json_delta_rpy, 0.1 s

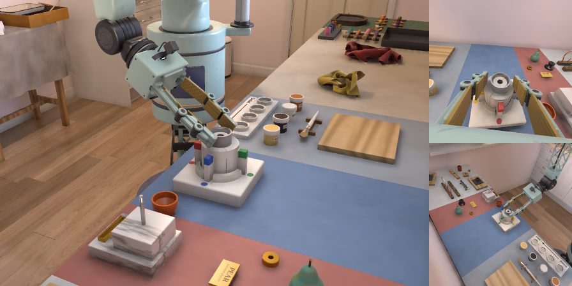R 714 68 140, 51 67 -53, 80 -61 0, 73. Base. Camera 1586 12 558, -89 5 -46, 6 100 0

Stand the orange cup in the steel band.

{"arm": {"position": {"x": -0.9, "y": -0.1, "z": 3.9}}}
